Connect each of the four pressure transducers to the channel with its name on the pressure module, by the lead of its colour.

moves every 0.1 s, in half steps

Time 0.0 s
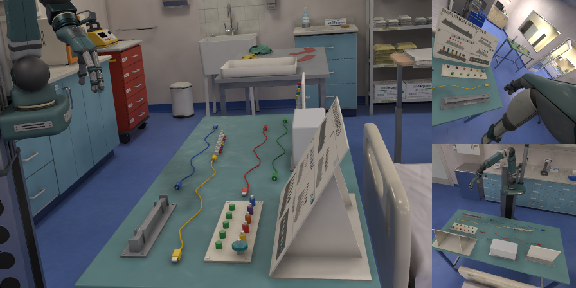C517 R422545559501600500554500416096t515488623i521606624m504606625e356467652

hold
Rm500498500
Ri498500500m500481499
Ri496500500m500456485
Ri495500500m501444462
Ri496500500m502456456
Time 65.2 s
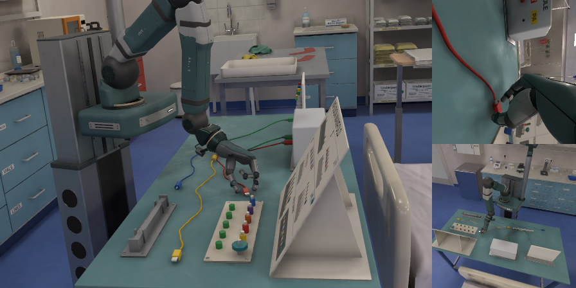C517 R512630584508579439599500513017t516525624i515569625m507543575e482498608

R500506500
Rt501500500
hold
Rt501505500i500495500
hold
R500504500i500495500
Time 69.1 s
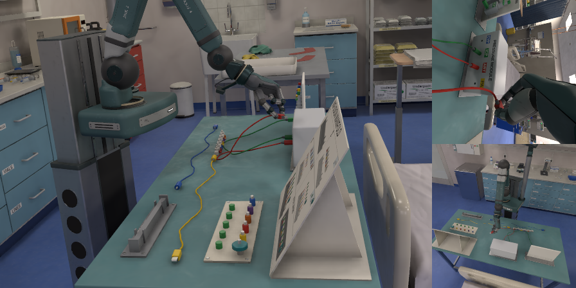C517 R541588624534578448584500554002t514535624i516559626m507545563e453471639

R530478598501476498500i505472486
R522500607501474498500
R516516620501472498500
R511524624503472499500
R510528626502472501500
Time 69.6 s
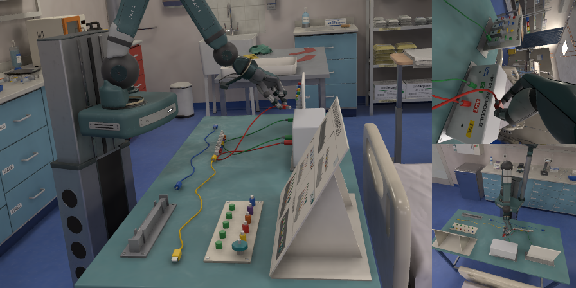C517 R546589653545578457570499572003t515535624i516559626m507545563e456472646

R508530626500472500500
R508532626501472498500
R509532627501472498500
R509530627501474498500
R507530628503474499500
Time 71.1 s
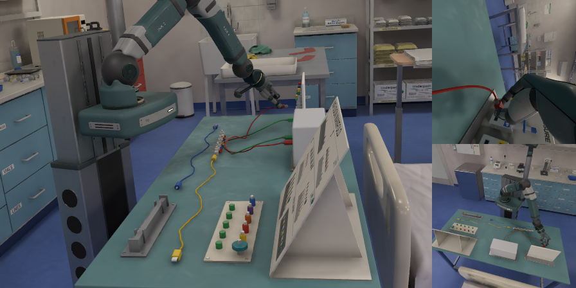C517 R555612748562578490518499598003t515535624i516559626m507545563e477499686

R517530592503490499500
R528526559
R531522530500500500500
R523512512
R511506505t505521492i504479492
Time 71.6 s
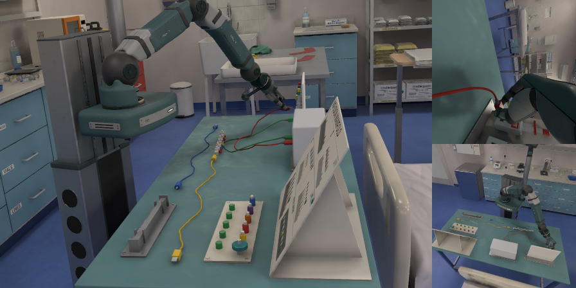C517 R561617759562578491515499599003t515535624i516559626m507545563e481511693

Rt503514496i502487496m500500499
R502500501t503513496
Ri500486495
Rm500500501
hold
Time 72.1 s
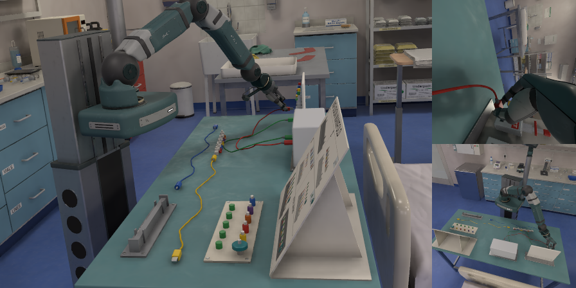C517 R561617759562578491515499599003t517534624i515560626m507545562e481512693

hold
R505502499502500497500
R511504497503500495500
R514504497502502497500
R514502497
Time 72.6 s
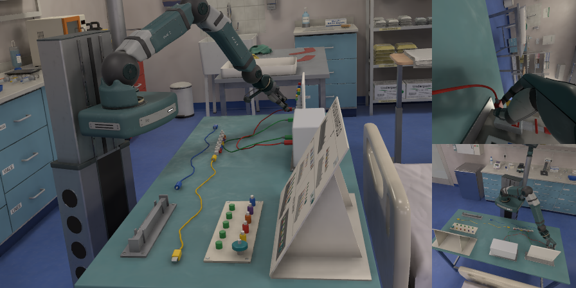C517 R564618759564577492516497599003t517534624i515560626m507545563e482513693

R512500496
R511500497
R508498498501500498500
R508498498
R507498497t500513496
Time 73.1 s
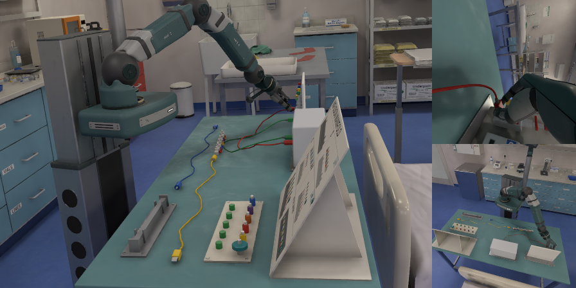C517 R566618759564576492517497599003t517534624i515560626m507545563e483514693

R507498497500500500500
R508498495t500516495i503483494
R509498494t500519493i503480492
Rt501521492i504478491
R507500497500500500500t501524490i505475489
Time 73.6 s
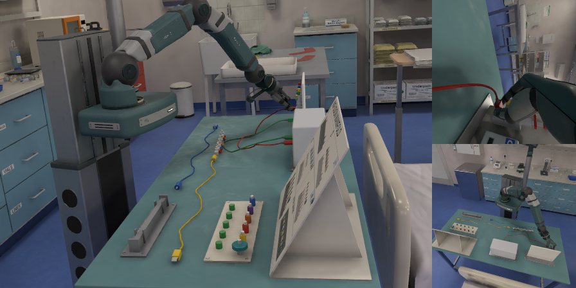C517 R566617758564576491517497599003t517535624i516560626m507545563e483514693

Rt501526489i505473488
Rt502527488i506471486
hold
Rt503531485i507467483
R508500495t504537480i508462477
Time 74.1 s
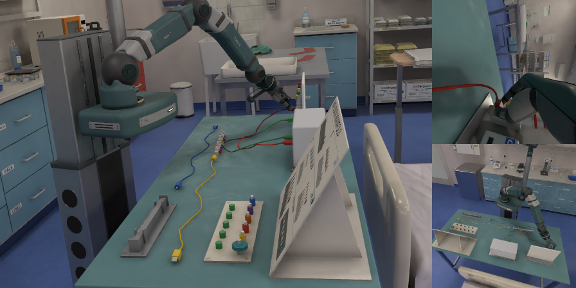C517 R567617758564576491517497599002t516536624i516560626m507545563e483514693

R514500492499502497500t504538479i509461476
R520500491i509460476
R522500490
R526500488
R526502488500502500500
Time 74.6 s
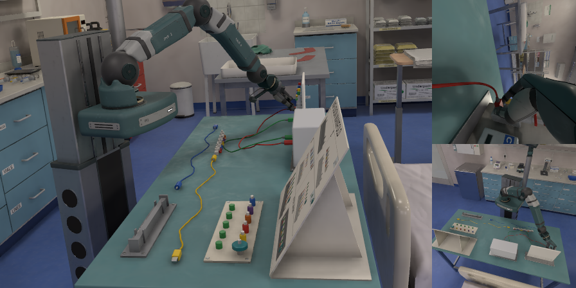C517 R569617758565575491517498598001t518537623i516560626m507545563e484515692

R524500487
hold
R521502489501502498500
hold
hold
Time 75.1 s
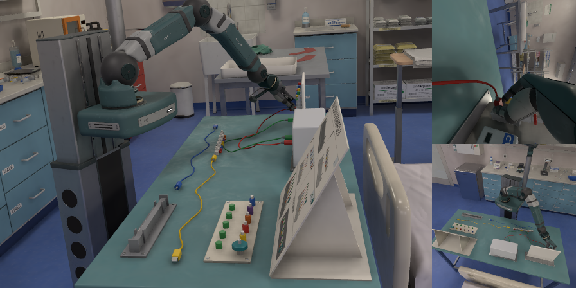C517 R569617757565575490517498598001t519538623i516561626m507545563e484515692

R507504497502500501500t501528487i506467484
R495506504t500510497i502488497
R494506506t500499500i500501500
R495502501t501497500i500503500
R480480498502500501500t501496499i500505499
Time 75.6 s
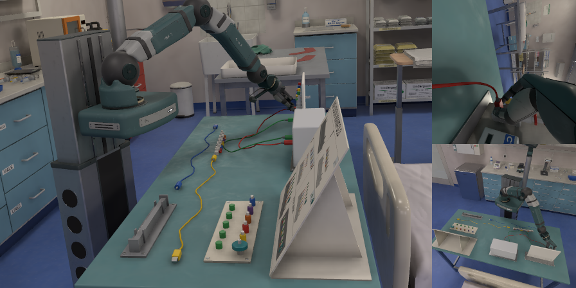C517 R569617757565576491518497598005t519534624i516564626m507545563e484515692

R467456489t499489500i499509499m500498503
R466436468504506505500t497490501i499508499m500499504
R475432445506512509500i499504500m499499509
R483426424510520511500i500499500m499499507
R485424409512524512500m500500506
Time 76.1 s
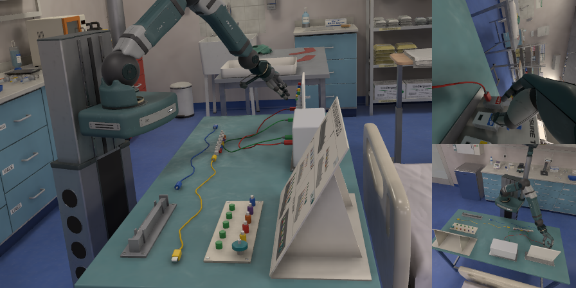C517 R561600746559580490527492596018t516524624i515571626m506543571e477498685

R487428394513528513500t499500500m500500502
R489438388514530515500m500500502
R487450382516534517500m500500502
R485460379517536515500
R485468374518538513500
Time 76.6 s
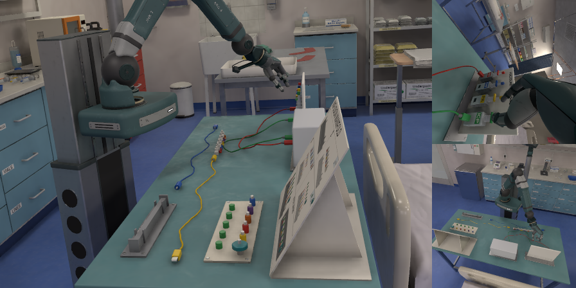C517 R556587717546588488554483582017t515524624i515570626m506543574e467482668

R484476371518538513500
R484484371518540513500
R484490371518542513500
R484494369519544511500
R484498369520546510500
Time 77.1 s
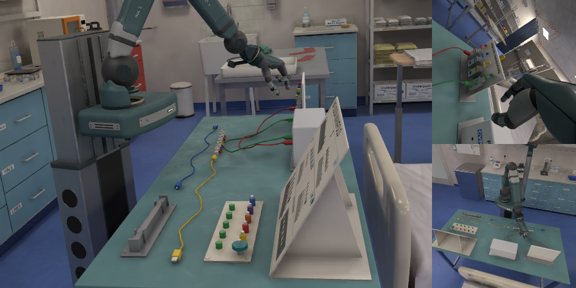C517 R551584685531594490582479554017t515524624i515570626m506543574e458474655

R483500366520546510500
R483502366520548510500
R482504368521548508500
R482506368520550505500
R481508365520550505500
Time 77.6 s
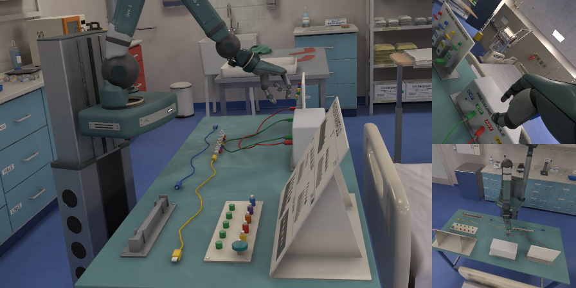C517 R546585656523597497596478515017t515524624i515570626m506543574e452471645

R481510365521552504500
R481514365521552501500
R479516365521552501500
R479518365521552501500
R478520367520550498500
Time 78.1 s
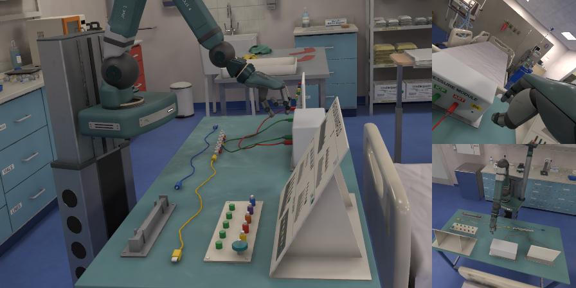C517 R540589621522597507591482462017t515524624i515570626m506543574e452471637

R480520383515544498500
R484520404513536498500
R490512440508522498500
hold
R496500491
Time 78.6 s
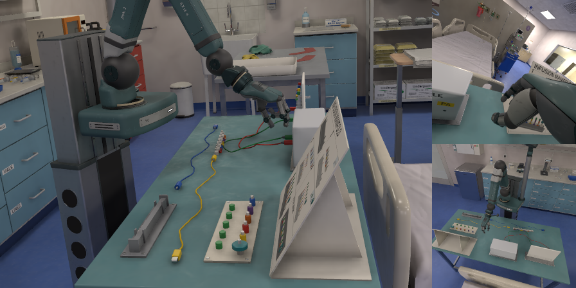C517 R538592606525596510580485443017t515524624i515570626m506543574e455472632

hold
hold
hold
R499500497500500500500
hold
R501500498
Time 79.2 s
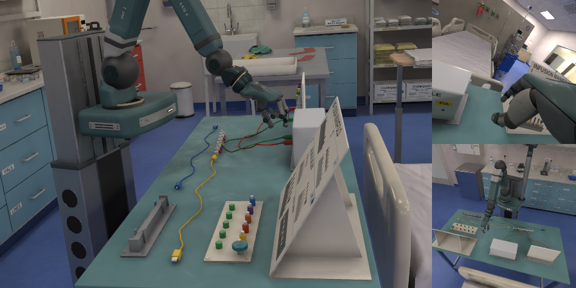C517 R538592605525596510580485442017t515524624i515570626m506543574e455472631

R501500498
hold
hold
B498500503
B492500512
B484500525
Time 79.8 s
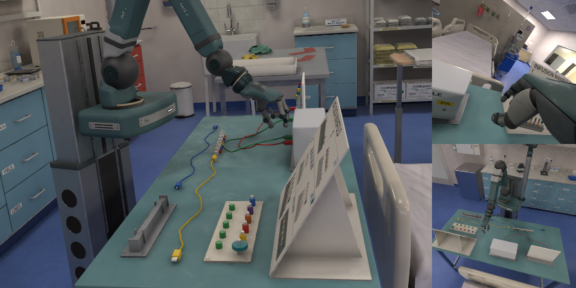C517 R538592607525596510581485443017t515524624i515570626m506543574e454472632

R498498503 B475499539
B468499551
B461498560
R497500501 B456497567
B451497575
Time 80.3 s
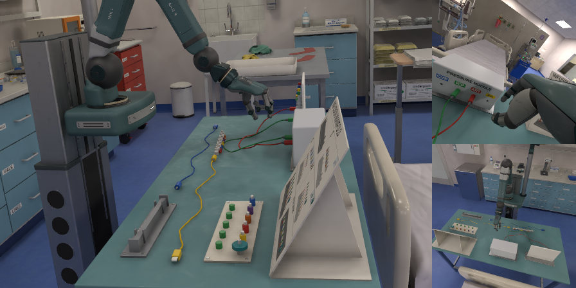C517 R527592638523596515590485460017t515524624i515570626m506543574e440472647

B449496577
R500498500 B448496579
B450496577
R500500500 B452497573
B455497568
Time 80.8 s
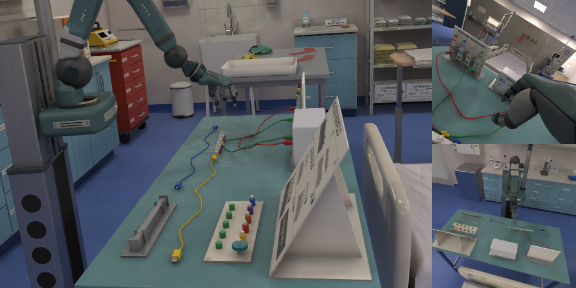C517 R500592679518596520598485487017t515524624i515570626m506543574e415472663

B460497561
B466498552
R503500499 B474499538
B482499526
B491499514
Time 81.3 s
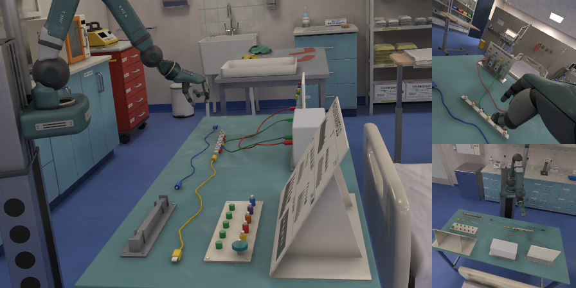C517 R478591700514596523599484504017t515524624i515570626m506543574e397472670

R503502499
hold
R501500498
hold
hold
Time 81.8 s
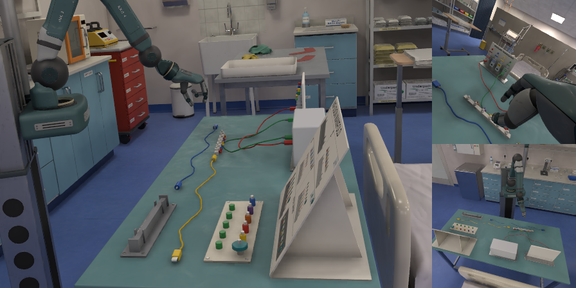C517 R478592700514596523599485504017t515524624i515570626m506543574e396472670

hold
R501504494502502501500 B500500500
R505520468506514501500
R510540438511528505500
R513556410517540506500
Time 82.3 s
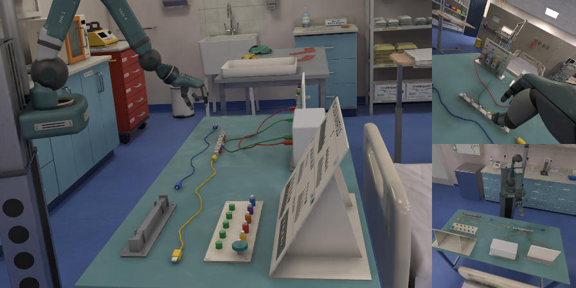C517 R479596694515595526599486494017t515524624i515570626m506543574e400474669

R516566393522548506500
R516570386522550506500
R515572383520550505500
R514570392520546502500
R512566407516540500500
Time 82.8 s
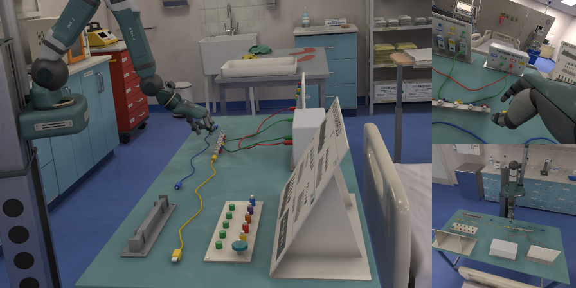C517 R483613668524590536587497452017t515524624i515570626m506543574e418484660

R507560434511526502500
R503554460506516501500
R502534480
R502516489
hold
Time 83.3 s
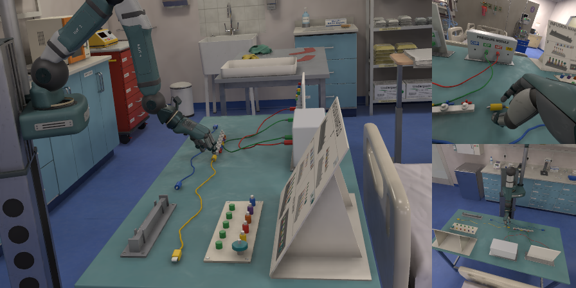C517 R485624659528588538580500440017t515524624i515570626m506543574e428493655

hold
hold
R498500499
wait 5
R499500502
hold
hold
hold
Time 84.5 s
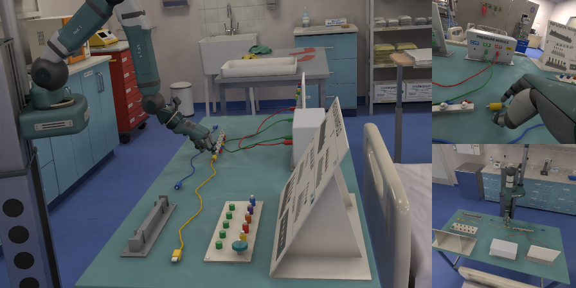C517 R484624659528588537580500440017t515524624i515570626m506543574e428493655

R516510496501502498500
R530520493
R525530494
R509532496
R501520498
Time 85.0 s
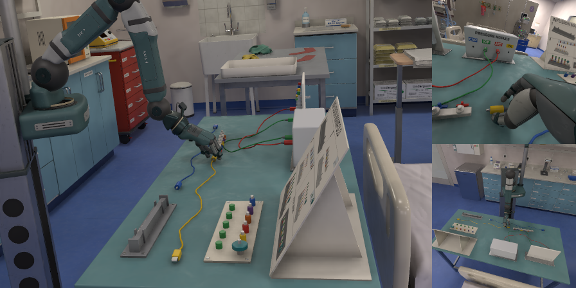C517 R489629658529588538580500439017t515524624i515570626m506543574e432499655

hold
R500502500
hold
Rt499505500i500494500
R500504500
Ri500494500
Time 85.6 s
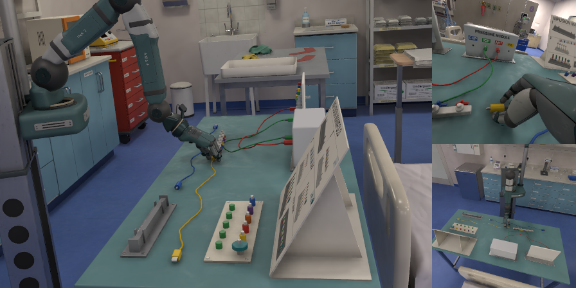C517 R489630658529588538579500439013t516527625i515565626m506543574e433499655

Rt499505500i500494500
Rt499505500i500494500
Rt499505500i500493500
Rt499506500i501492500
Rt499505499i501494498
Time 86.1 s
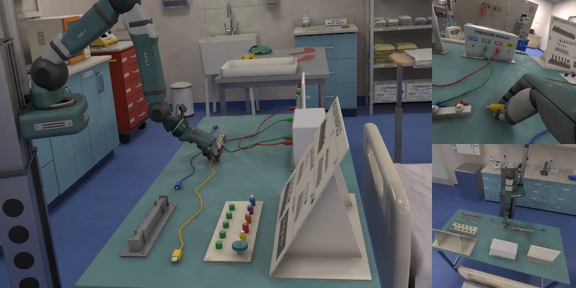C517 R489630658529588538579499439006t516531625i515560627m506543574e433499654

Rt500511496i502488495m500500497
Rt501518493i503482492
Rt501519493i503483493m500500497
R501504498m500500497
Rt500518494m500500497
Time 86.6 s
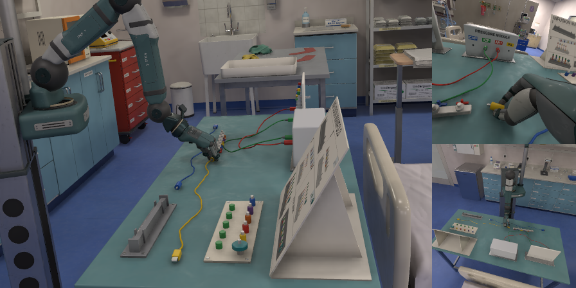C517 R489631658529588538579500439003t517532624i516557625m507543570e433499654

Rm500500497
Rm500500497
R501498498t500522492i503481492m500500497
R505474496502502501500t501527489i505475489m500500497
R512446491508508502500t501524491i504477490m500500497
R530436481521524508500t501516494i503484494m500500497
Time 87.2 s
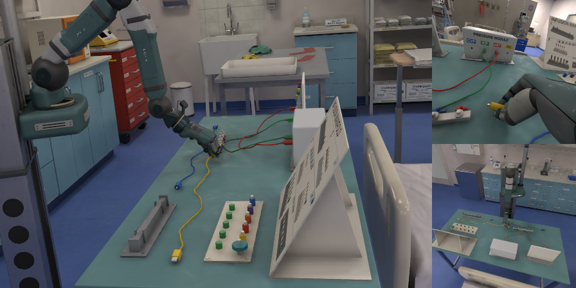C517 R490625657529587539578502437003t516533624i516557625m507544566e429495654

R552444468531538514500t500512496i502489496
R575462457541552518500m500501498
R586478451546562521500t501516495i502486494
R588492448546566521500t502519494i503483493
R589498446543568521500t502521493i503480492
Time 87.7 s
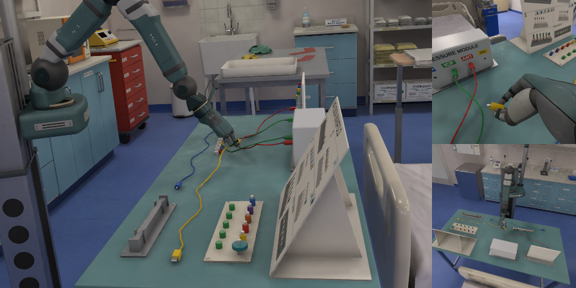C517 R509616648538576553539539416004t516533624i517558625m507545563e427493651

R589500446540570522500t502524491i503477490
R585500449536570522500t503526489i504475488
R582502454531564519500t503527489i505473487
R575502461523552516500
R563506473513534510500
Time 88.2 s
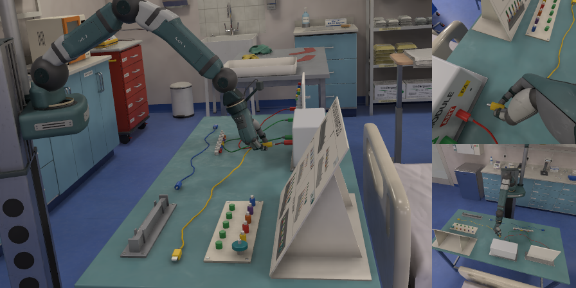C517 R530616637554569549486564425003t516533624i516558625m507545563e437507647

R548510482507516504500
R530508490502506501500
R515504495
Rt502520492i503480491
R501500498t502512496i502487495m500501499
